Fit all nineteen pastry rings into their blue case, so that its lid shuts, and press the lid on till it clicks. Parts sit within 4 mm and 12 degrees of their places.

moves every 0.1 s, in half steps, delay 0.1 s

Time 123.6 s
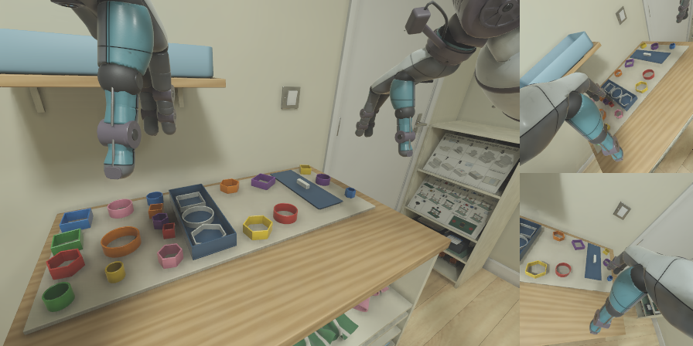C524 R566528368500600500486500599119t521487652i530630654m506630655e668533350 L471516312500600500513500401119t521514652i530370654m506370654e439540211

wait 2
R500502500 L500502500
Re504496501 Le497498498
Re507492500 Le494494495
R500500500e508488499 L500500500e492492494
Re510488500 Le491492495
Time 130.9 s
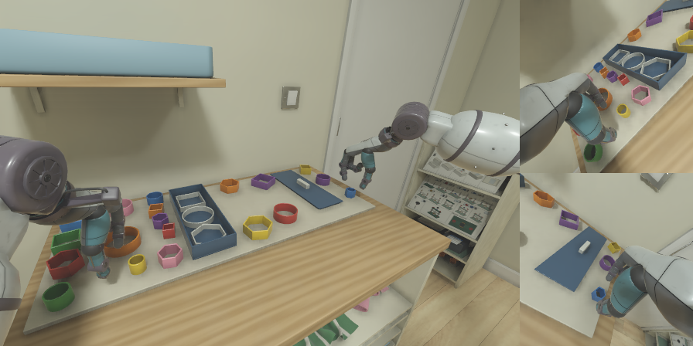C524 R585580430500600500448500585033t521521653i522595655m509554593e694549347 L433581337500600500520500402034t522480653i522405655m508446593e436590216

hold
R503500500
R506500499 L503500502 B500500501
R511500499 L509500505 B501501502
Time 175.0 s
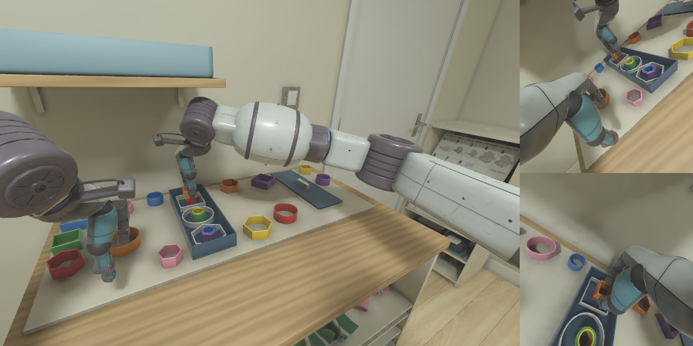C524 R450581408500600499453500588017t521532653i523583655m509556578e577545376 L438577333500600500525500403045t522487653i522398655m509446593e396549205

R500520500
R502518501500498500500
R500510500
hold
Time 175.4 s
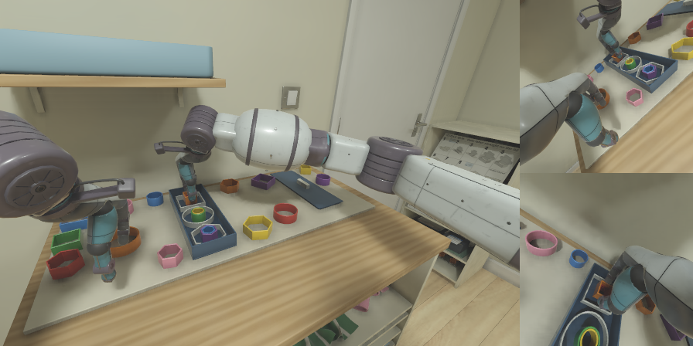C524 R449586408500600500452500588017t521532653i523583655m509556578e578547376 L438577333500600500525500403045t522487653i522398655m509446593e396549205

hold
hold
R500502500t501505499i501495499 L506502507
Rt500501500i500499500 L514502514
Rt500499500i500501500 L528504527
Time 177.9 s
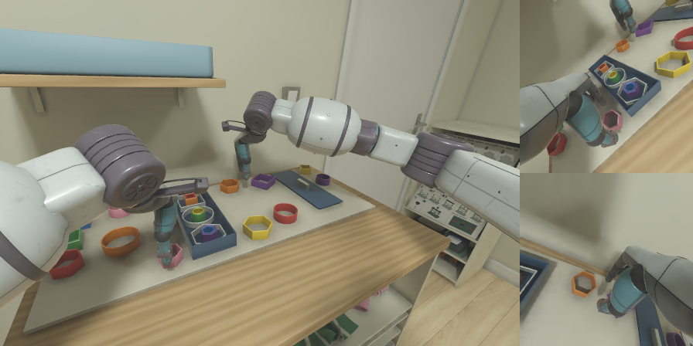C524 R492578438500600500472500596027t521525653i522591655m508554592e610544381 L456584349500600500525500403045t522487653i522398655m509446593e397552230

R595500567500512500500e561500497
R595500565501512498500e557500495
R593500566501512498500e549502495
R593500566500512500500e547502494
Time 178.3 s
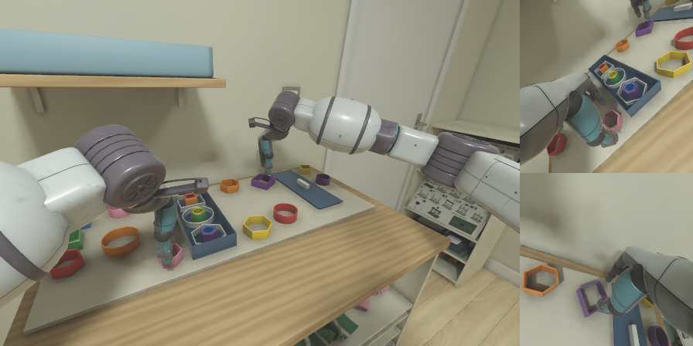C524 R509578450500600500479500598027t521525653i522591655m508554592e622544380 L456584349500600500525500403045t522487653i522398655m509446593e397553230

R595502567500512500500e545502493
R595502565500512500500e543500494 L500502500
R593500566501512498500e540502491
R590502563501512498500e533502493
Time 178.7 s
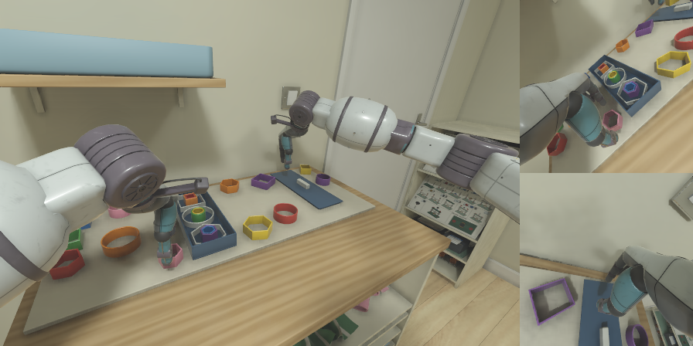C524 R531578466500600499489501599027t521525653i522591655m508554592e631544379 L456584349500600500525500403045t522487653i522398655m509446593e397552230

R581502558502510501500e525500496
R568510546502512501500e520500497
R553512536501512498500
R533514525501510498500
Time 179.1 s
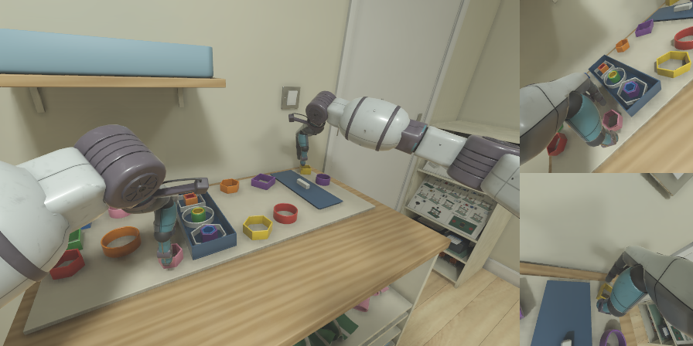C524 R548579478499600499497501600027t521525653i522591655m508554592e637545378 L456584349500600500525500403045t522487653i522398655m509446593e397553230

R520514516
R511512506502504501500
R506506502 L500500500
R502502501
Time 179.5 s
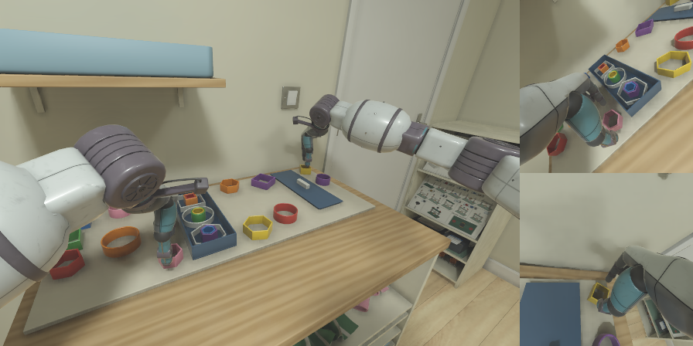C524 R553582481500600500502500600027t521525653i522591655m508554592e638546378 L456584349500600500525500403045t522487653i522398655m509446593e397553230

hold
hold
Rt500498500i499501499 L499510502t500498500i500502500
Rt500495500i499504499 L499520502500502500500t500495500i500505500
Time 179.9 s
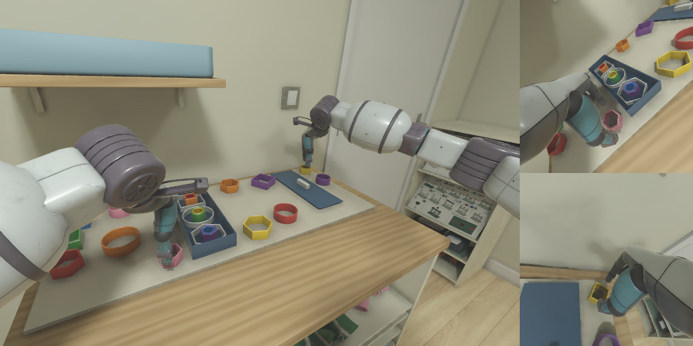C524 R553582481500600500502500600027t521525653i522591655m508554592e638546378 L456584349500600500525500403045t522487653i522398655m509446593e397553230

Rt500491500i499508500 L499526502t500491500i500509500
Rt500490500i499509500 L500524500t499489500i500511500
Ri500507500 L500518500t500489500i501511500
L500512500t499490500i500505500
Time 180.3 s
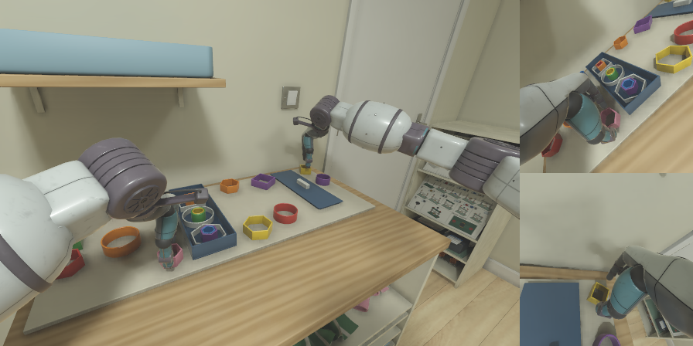C524 R553582481500600500502500600040t521516653i521600655m508555593e638546378 L456589349500600500524500403030t521477653i522407655m509446593e397555230

R500500500 Lt500498500i500505500
Lt500500499i500502500
Lt501497499i501507499m500500497
L500500500t501492498i501510498m500501496
L500490500
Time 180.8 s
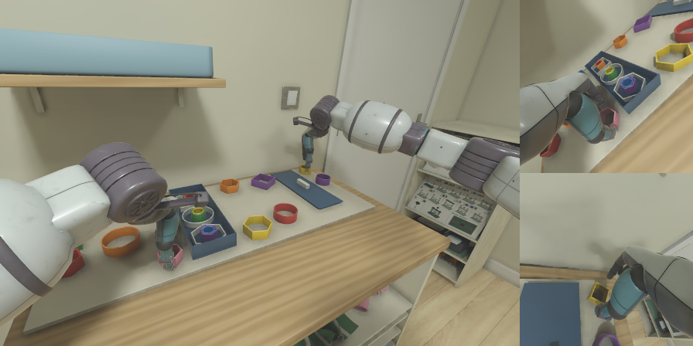C524 R553582481500600500502500600044t521514653i521602654m508555593e638546378 L455590349500600500524500403026t521474653i522412655m509446591e397555229

L500478500t501489498i501511498m500500496e499484502
L500462500m500500496
L502454501m500500496
L504454506500502500500m500500496
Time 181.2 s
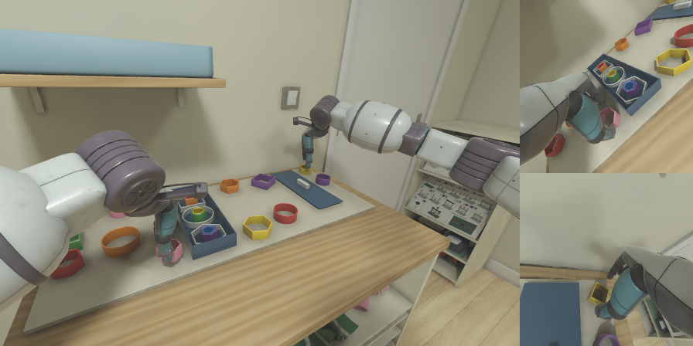C524 R553582481500600500502500600044t521514653i521602654m508555593e638546378 L455584349500600500524500403024t521474653i522412654m509446586e397553230

L510464512500506500500
L521476523500512500500m500500496
L534486536500516500500
L546496553500518500500m500499497e511498562
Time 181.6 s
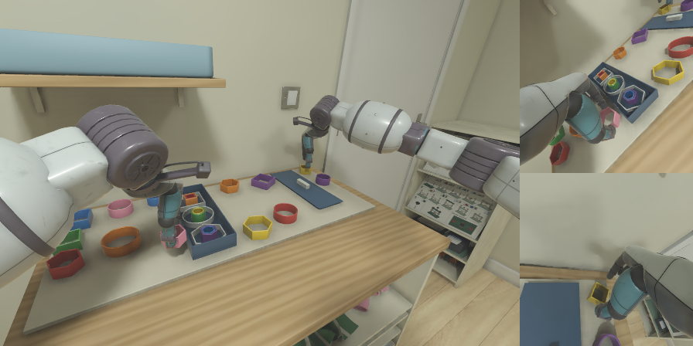C524 R553582481500600500502500600044t521514653i521602654m508555593e638546378 L459578352500600500519500402024t521474653i522412654m509446582e397551234

L556502563500518500500e517498575
L553506558500518500500
L545508546500518500500m500499498
L528510529500516500500
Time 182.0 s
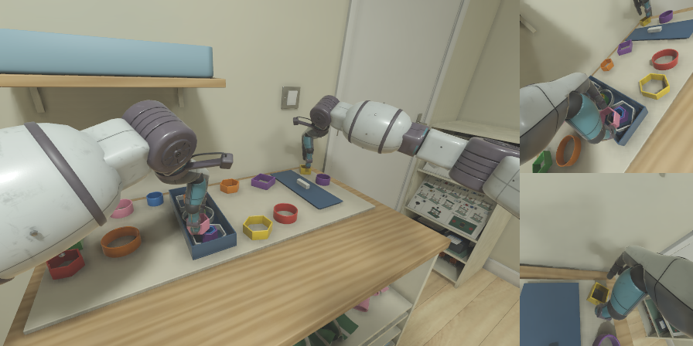C524 R553582482500600500503500600044t521514653i521602654m508555593e638546378 L468578363500600500507500400025t521474653i522412654m509445580e401550248

L517510517502512501500
L508508507
L503506503501502498500
hold
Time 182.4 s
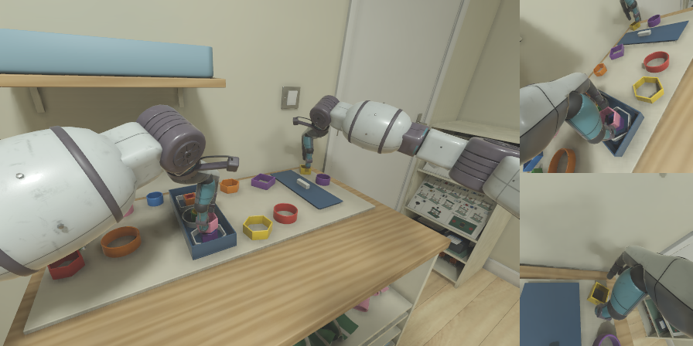C524 R553582481500600500502500600044t521514653i521602654m508555593e638546378 L473580367499600500499500400025t521474653i522412654m509444578e402552253

hold
hold
R500506500t500505500i500496500 L502504501502500501500
R500510500t500506500i500495500 L504508501
R498514499i500495500 L504514501
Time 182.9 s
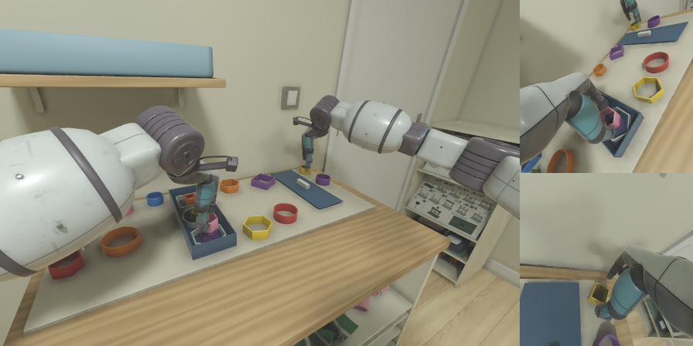C524 R553583481500600500502500600043t521515653i521601654m508555593e638546378 L473580368500600500498500400025t521474653i522412654m509444578e402553253

R498514499500498500500 L501518503
R501518498t501500500 L500522500
R501520498t500501500i500498500 L498526499
R500520500t501505500i501494500m500500498 L498524499
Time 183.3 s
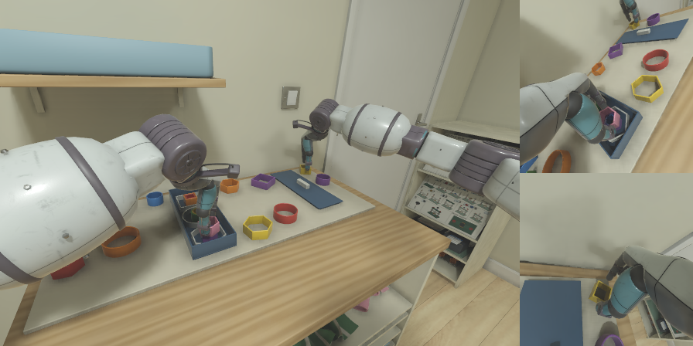C524 R553585481500600500502500600036t521519653i521597654m508555593e639547378 L473583368500600500498500400025t521474653i522412654m509444578e403554253

R498514499t499500500i500499500m500500501 L500518500e498502495
Rt500499500i500501500m500500501 L500508500
R500502500
Rt500499500
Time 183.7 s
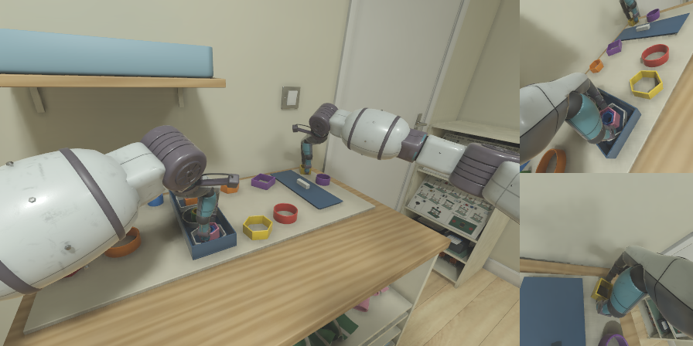C524 R553589481500600500502500600033t521521653i522595654m508554593e639549377 L473588368500600500498500400025t521474653i522412654m509444578e402556252

hold
Rt500502500i500499500 Lt501493499i501508499
Rt500505500i500495500 L500502500t500497500i500503500
R500502500t500508500i501492500 Lt500501500i500499500
Rt500510500i501490500 L500502500
Rt500503500i500498500m500500499 Lt500501500i500499500
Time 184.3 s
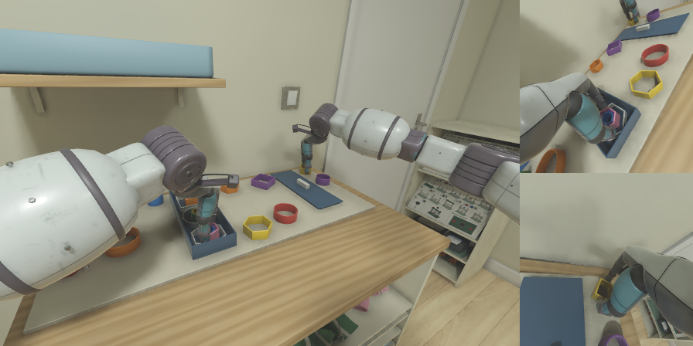C524 R553589481500600500502500600029t521524653i522592654m508555593e639549378 L473588368500600500498500400026t521475653i522411655m509444578e402556252

Rt500505499i500495499m500500496 Lt500501500i500499500
R500498500t501509498i501492498 L500498500t500503500i499497500
R500490500m500500496 L500490500t500506500i499494500m500501504
R500480500t501509499i501491499m500500496 L500480500t500505500m500502508
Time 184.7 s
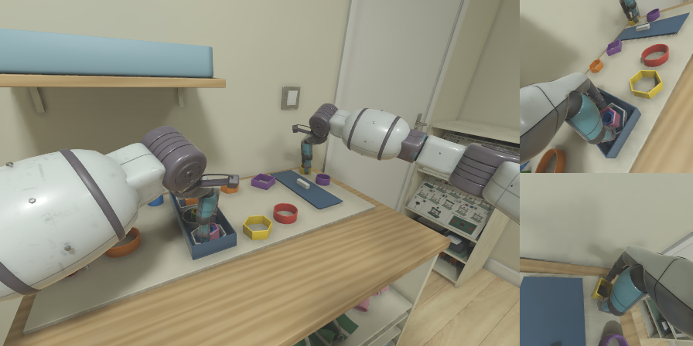C524 R553589481500600500502500600023t521528653i522588654m508555590e639549378 L473588368500600500498500400029t521476653i522410655m509444578e402556252

R497468497m500500496 L500466500t500502500i500497500m500501511
R493460495500498500500i501490499m500500496e492476504 L496460499500502500500m500501509
R483460489499496497500t500509498m500500496 L483466494500508500500m500499507
R471468481499492497500 L468480488500514500500
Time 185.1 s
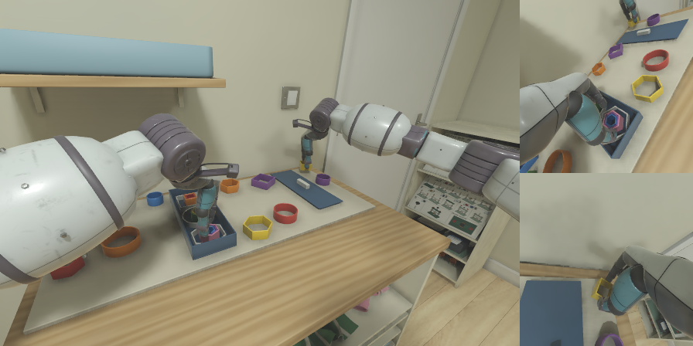C524 R553583481500600500501500600023t522528653i522588655m508555585e638546378 L473582368500600501498501400034t521480653i521405655m509446589e402553253

R451480465500490500500m500500496 L447492481500520500500
R438488456500488500500 L433498473500522500500e482502438
R422496446500488500500m500501497 L416500467498522499500e482500427
R412498438500488500500 L405500463498524499500e483500424
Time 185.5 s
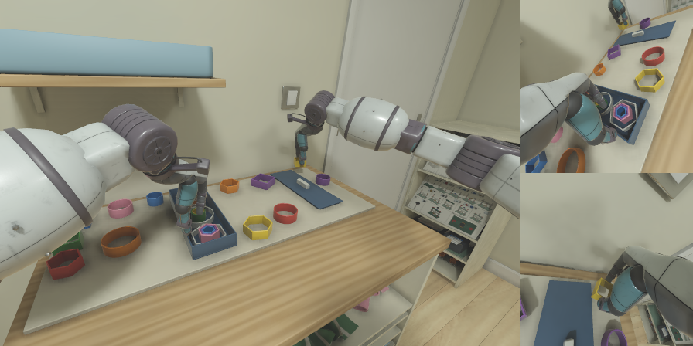C524 R544578475500600500494500600023t521528653i522588655m508555581e636545378 L463579364499600501485501401035t521480653i522405655m509445592e400553244

R405500433500488500500 L399500461499524497500e486502422
R407502434498488499500 L399502461501522498500
R405500435497488501500e455496507 L401500463500522500500
R407502434497488501500e453496506 L401504461497524501500
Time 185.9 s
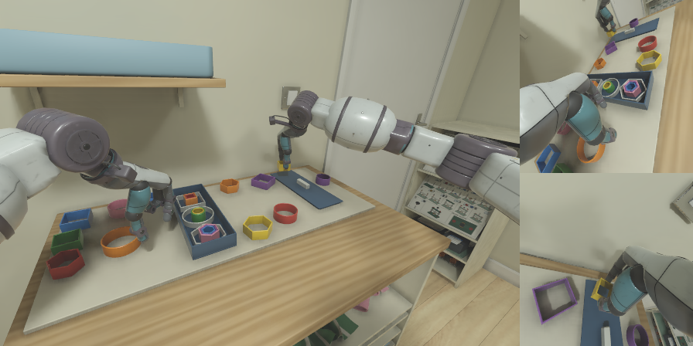C524 R525578461501600501486500599023t521528653i522588655m508556579e629545380 L443579356500600501469501405035t521480653i522405655m509445592e397553228

R407500434500488500500e451494505 L401500461498524499500
R407498434500488500500e445498505 L401500461498524499500
R407500434500490500500e441500504 L405504463498522499500
R405498435497488501500e440498501 L410506467500522500500
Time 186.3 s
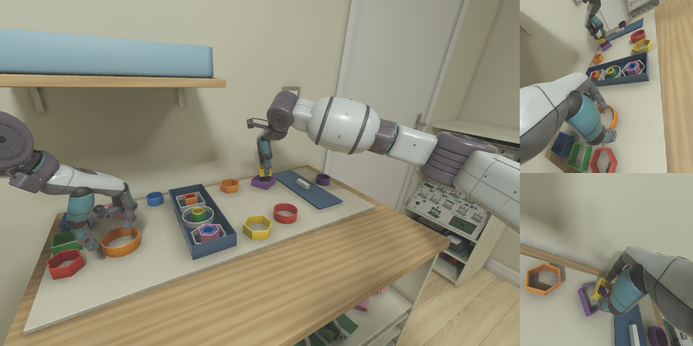C524 R506578448501600500478500597023t521528653i522588655m508556579e619544381 L423579348500600501453501412035t521480653i522405655m509445592e396554219

R406500436497488501500e434498501 L426510470499524502500
R406500436500488500500e437498498 L443514477497522501500
R407502434500488500500e433498497 L462516486497518501500
R407500434500488500500e432496494 L477516492498512499500
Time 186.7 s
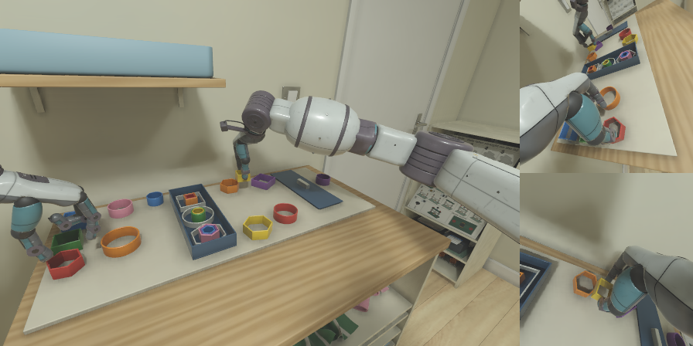C524 R486578434501600500470500595023t521528653i522588655m508556579e605543381 L407581342500600501439501421035t521480653i522405655m509445592e396555216

R407500434499488502500e428498493 L489514496499508502500
R407498434499488502500e427498490 L494508498
R412500438500488500500e426498488 L500504500
R419500442500488500500e435498487
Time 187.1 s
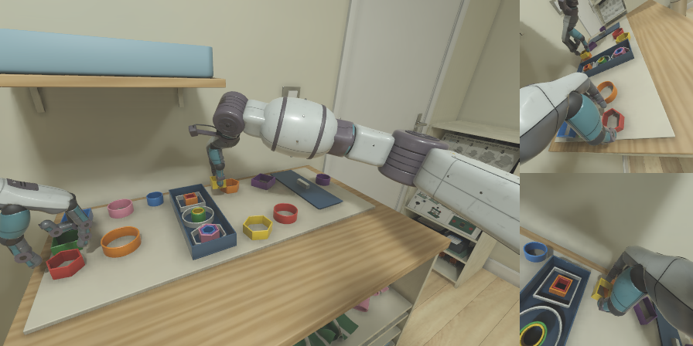C524 R469578422500600500462501593023t521528653i522588655m508556579e591543379 L404583341500600501434500425035t521480653i522405655m509445592e396556217

R433502452499488502500e445500488
R449504464499490502500e463502491
R468502477502492501500
R480504484500492500500
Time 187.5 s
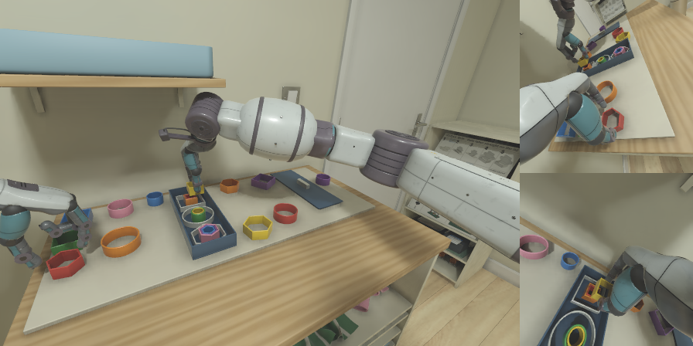C524 R452579410501600499454501589023t521528653i522588655m508556579e579542377 L404584341500600500434500425035t521480653i522405655m509445592e396555216

R490502492
R496502499499498502500
R498500499
hold
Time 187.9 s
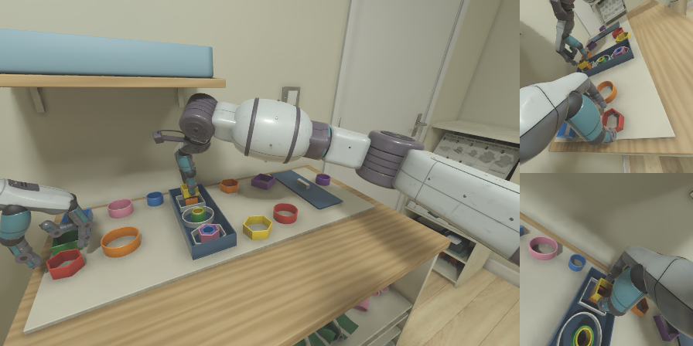C524 R450579408501600499451501587023t521528653i522588655m508556579e577543376 L404584341500600500434500425035t521480653i522405655m509445592e396556217

hold
hold
R502506501500502500500 L498504499t500503500i500496500
R501510503 L498506499499502497500t500505500i500494500
R501514503502502501500t502509499m500500499 L498508499
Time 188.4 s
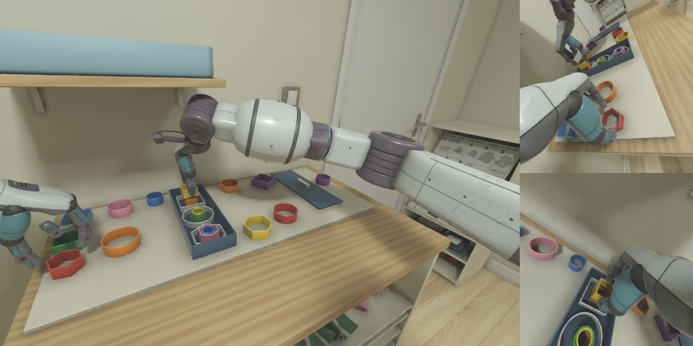C524 R450580408500600500452501587023t521528653i522588655m508556579e577543376 L404584341500600500434500425037t521481653i522403655m509445592e396556216

R499516502 L499510502498502499500
R500522500 L499516502
R500524500 L500520500
R502522501 L500518500
